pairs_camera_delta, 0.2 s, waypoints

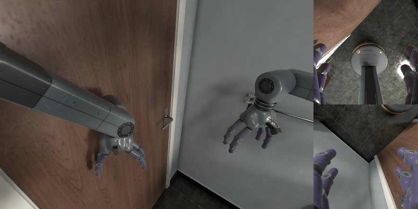R 364 154 637, 0 82 57, -99 9 -13, 124, tips 22 -70 182, 22 73 180, -22 73 180, -22 -73 180. L -139 237 621, 0 82 57, 99 -9 13, 151, tips 22 88 176, 22 -88 176, -22 -88 176, -22 88 176. Camera 1665, 0 -82 -57

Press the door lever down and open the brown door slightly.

R: position x=+0 y=+0 z=+0 grip=-35 thumb thumb_x=+0 thumb_y=+32 thumb_z=+2 index index_x=+0 index_y=-9 index_z=+1 middle middle_x=+0 middle_y=-9 middle_z=+1 ring ring_x=+0 ring_y=+18 ring_z=+3 | L: position x=+0 y=+0 z=+0
